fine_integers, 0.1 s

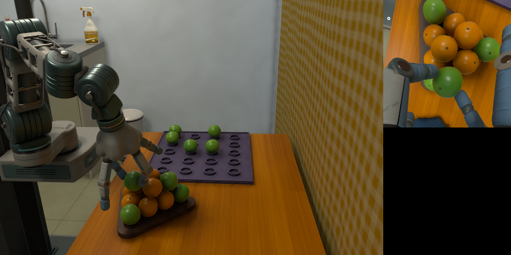R 412 -327 135, 13 23 -97, 87 -49 0, 42, tips 0 -31 157, 108 0 151, 0 30 157, -97 0 156. Base. Camera 650 -1096 580, -10 92 -37, 99 10 -3
41238,-32726,13493,-25785,-15077,-3428,4226,0,-3088,15704,10847,0,15064,0,3038,15710,-9723,0,15588,0,0,0

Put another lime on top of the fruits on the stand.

41289,-32792,13180,-25866,-15096,-3375,2726,0,-2531,15520,10878,0,15037,0,2131,15381,-9679,0,15607,1,0,-2
